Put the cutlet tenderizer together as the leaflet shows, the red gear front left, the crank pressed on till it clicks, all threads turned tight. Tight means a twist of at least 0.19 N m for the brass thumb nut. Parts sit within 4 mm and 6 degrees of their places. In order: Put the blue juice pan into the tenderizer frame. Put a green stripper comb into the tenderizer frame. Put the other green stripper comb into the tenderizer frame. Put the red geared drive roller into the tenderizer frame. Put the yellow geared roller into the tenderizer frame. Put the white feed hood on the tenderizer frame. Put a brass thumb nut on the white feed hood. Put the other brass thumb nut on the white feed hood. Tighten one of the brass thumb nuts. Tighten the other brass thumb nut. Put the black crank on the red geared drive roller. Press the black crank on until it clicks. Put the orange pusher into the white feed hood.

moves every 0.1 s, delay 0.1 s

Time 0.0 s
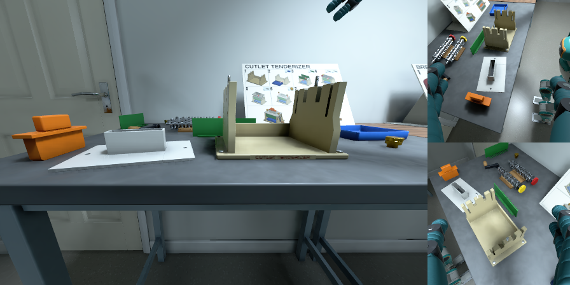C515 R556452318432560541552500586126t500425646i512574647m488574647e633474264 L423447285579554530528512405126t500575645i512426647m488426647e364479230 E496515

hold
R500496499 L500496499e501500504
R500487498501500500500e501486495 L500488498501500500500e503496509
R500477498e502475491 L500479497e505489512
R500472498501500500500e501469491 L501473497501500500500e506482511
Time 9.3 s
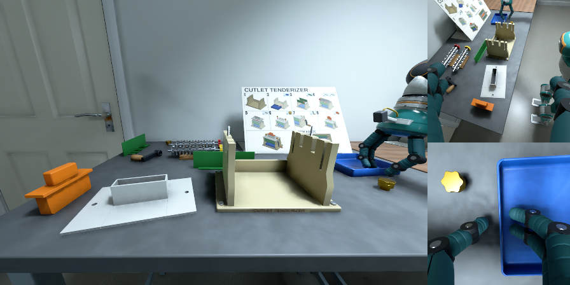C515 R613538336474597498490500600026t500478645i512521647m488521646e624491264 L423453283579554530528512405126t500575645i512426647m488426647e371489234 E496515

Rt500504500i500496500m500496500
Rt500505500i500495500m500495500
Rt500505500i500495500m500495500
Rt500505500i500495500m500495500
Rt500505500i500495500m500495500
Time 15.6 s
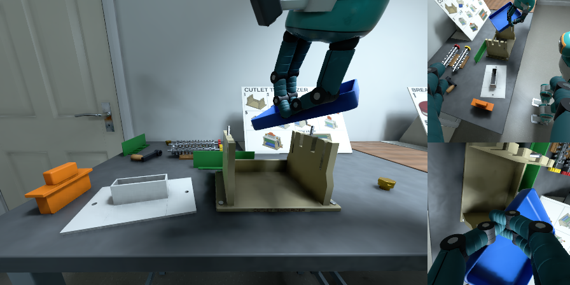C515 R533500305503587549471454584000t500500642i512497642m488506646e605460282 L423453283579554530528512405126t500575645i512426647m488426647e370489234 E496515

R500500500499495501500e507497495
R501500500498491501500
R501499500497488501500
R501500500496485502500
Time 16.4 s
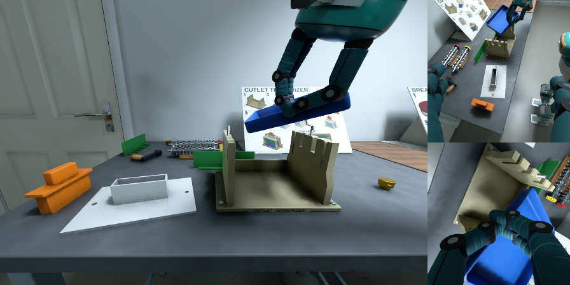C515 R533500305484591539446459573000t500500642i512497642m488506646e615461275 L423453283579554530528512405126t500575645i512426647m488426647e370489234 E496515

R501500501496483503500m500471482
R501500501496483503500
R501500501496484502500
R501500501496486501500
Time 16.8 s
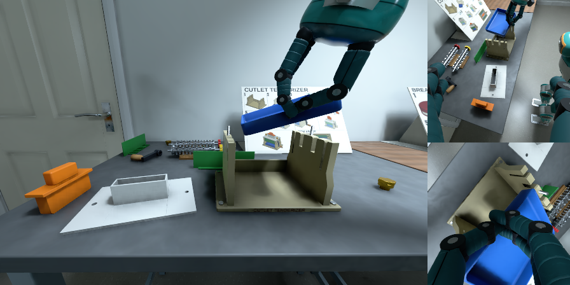C515 R534500306473592527430461561000t500500642i512497642m488506646e620463271 L423453283579554530528512405126t500575645i512426647m488426647e370489234 E496515

R501500501497489501500
R501500501498491501500
R501500500499494501500
R500500500499497501500
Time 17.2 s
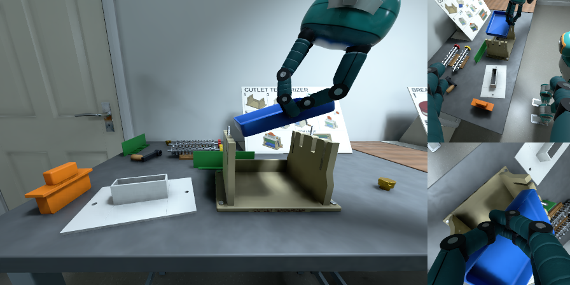C515 R534500306468593519422463550000t500500642i512497642m488506646e621464270 L423453283579554530528512405126t500575645i512426647m488426647e371489234 E496515

R500500500
hold
hold
R499506499
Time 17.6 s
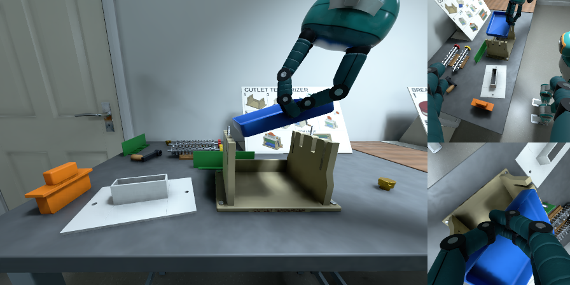C515 R534500306467593518421463549000t500500642i512497642m488506646e621465270 L423453283579554530528512405126t500575645i512426647m488426647e371489234 E496515

R498512498499500500500
R498517498
R499519499
R500520499
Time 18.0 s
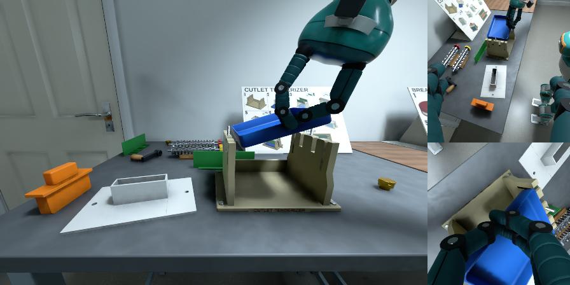C515 R533506305467593517421463550000t500500642i512497642m488506646e621467270 L423453283579554530528512405126t500575645i512426647m488426647e371489234 E496515

R500521500
R500523500
R500525499
R500526499e501509498
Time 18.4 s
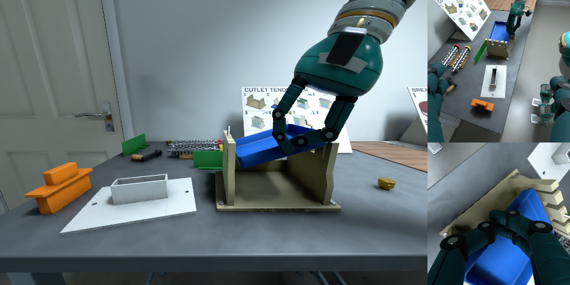C515 R533515305467593517421463550000t500500642i512497642m488506646e622471269 L423453283579554530528512405126t500575645i512426647m488426647e371489234 E496515

R500527500
R500527500
R500525500t500527479m500472483
R500518500
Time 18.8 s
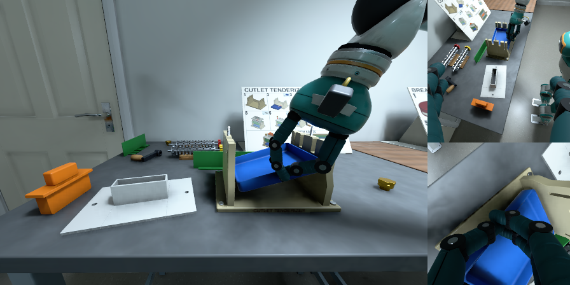C515 R533527305467593516421463550000t500500642i512497642m488506646e622476269 L423453283579554530528512405126t500575645i512426647m488426647e371489234 E496515

R500513500
R501510500
R501510500
R501510500
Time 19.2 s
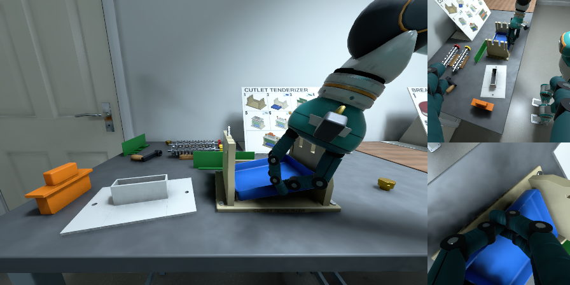C515 R533533305467593517422463550000t500500642i512497642m488506646e622480268 L423453283579554530528512405126t500575645i512426647m488426647e371489234 E496515

R500510500
R500507500
R500503500
hold
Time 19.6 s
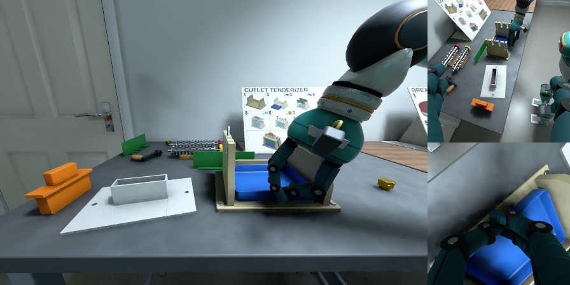C515 R534536305467593517422463550000t500501641i512497642m488506646e622482268 L423453283579554530528512405126t500575645i512426647m488426647e371489234 E496515

hold
R500500500499500499500t500514491i500490495m500485493
Rt500499500i500499500m500499500
Rt500499500i500501500m500501500
Rt500498500i500502500m500503500
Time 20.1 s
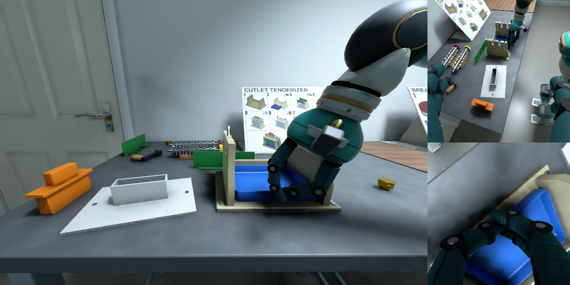C515 R534536305467593516421464550000t500499642i512498643m488506647e622482268 L423453283579554530528512405126t500575645i512426647m488426647e371489234 E496515

Rt500497499i500503499m500503499
Rt500493501i500510501m500506499
Rt500490503i500512503m500507500
Rt500489504i500514504m500507500
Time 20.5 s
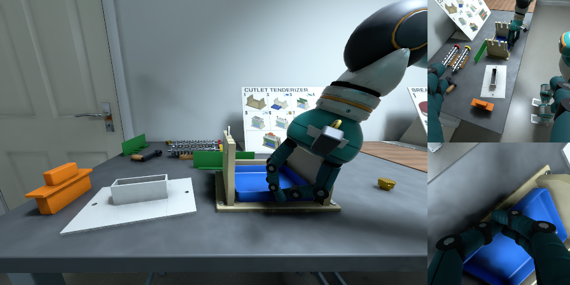C515 R534536305467593516421464550000t500497641i512500642m488511646e622482268 L423453283579554530528512405126t500575645i512426647m488426647e371489234 E496515

Rt500491503m500503500
Rt500495501i500506501m500499500
Rt500498501i500502501
Rt500499501
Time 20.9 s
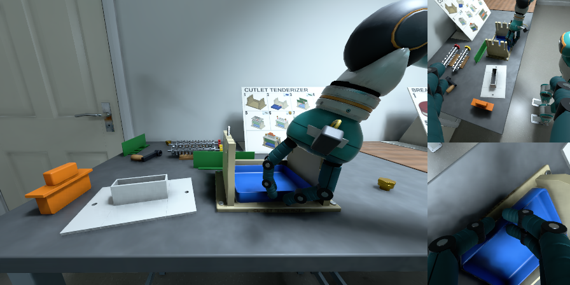C515 R534536305467593516421464550012t500485645i512513646m488516646e622482268 L423453283579554530528512405126t500575645i512426647m488426647e371489234 E496515

Ri500501500
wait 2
R500493499
R500484498
R500476499
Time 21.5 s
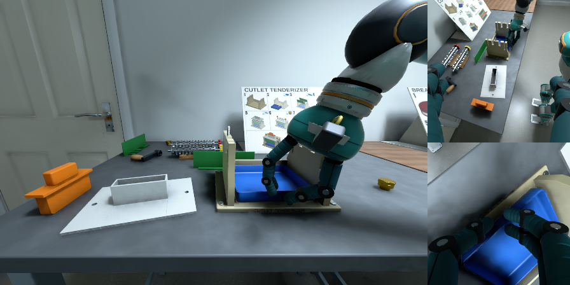C515 R534534305467593516421464550013t500485646i512514646m488515646e622481268 L423453283579554530528512405126t500575645i512426647m488426647e371489234 E496515

R500471500500501500500t500495500i500504501m500504501
R498470506496504501500t500492500i500508501m500508501
R495474514492507502500i500507500m500507500
R491485524487512503500
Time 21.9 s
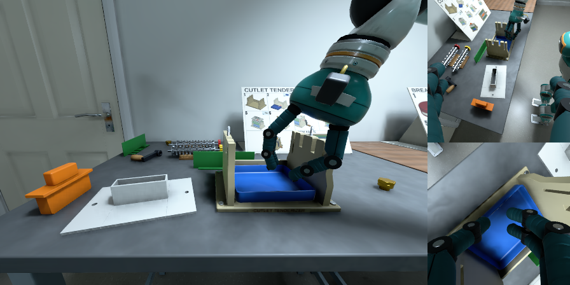C515 R533522306467593514424465554023t500479646i512519647m488519647e622476269 L423453283579554530528512405126t500575645i512426647m488426647e371489234 E496515

R489497531483517505500
R488503535481520507500
R489504536481520509500e480509515
R489505536483520511500
